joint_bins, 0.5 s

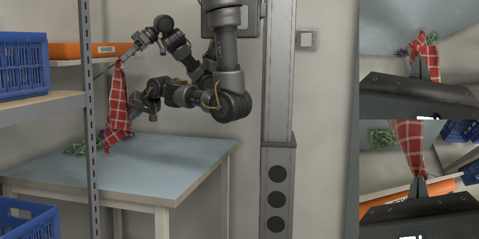R joints 13 3 -32 138 6 -98 15, 477 -76 1178, 71 31 -64, -30 94 12, 2. L joints -10 3 -34 112 1 -48 -34, 424 -7 963, 66 -47 -59, 74 54 40, 2. Torso joints 945. Base. Camera -79 1489 1236, 21 -96 -18, -98 -21 -1

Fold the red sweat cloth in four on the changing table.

126 125 132 122 114 130 207 7 130 131 132 149 138 94 110 7 127 128 128 128
